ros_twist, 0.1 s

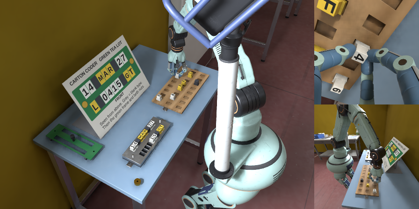R 444 -179 38, -1 0 -100, 98 21 -1, 11, tips 0 -25 147, 7 4 146, -6 4 146. Base. Camera -329 809 1049, 48 -52 -71, -74 -68 0

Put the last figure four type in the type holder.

twist: {linear: {x: 0.000, y: 0.000, z: 0.000}, angular: {x: 0.00, y: 0.00, z: 0.00}}
gripper: {position: 0.000}
thumb: {thumb_x: 0.000, thumb_y: 0.000, thumb_z: 0.000}
index: {index_x: 0.000, index_y: 0.000, index_z: 0.000}
middle: {middle_x: 0.000, middle_y: 0.000, middle_z: 0.000}
cmd_vel: {linear: {x: 0.000, y: 0.000}, angular: {z: 0.00}}
